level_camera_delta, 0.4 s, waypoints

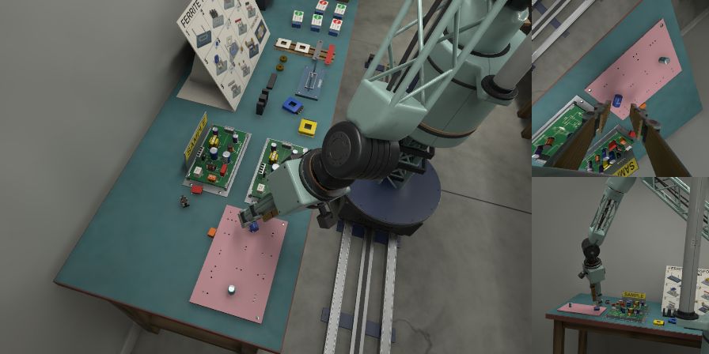R 33 702 353, -41 90 12, -84 -32 -44, 48. Base. Camera 772, 6 84 55, 100 -7 0

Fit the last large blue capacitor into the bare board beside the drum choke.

R496495509451497481500 B500500500
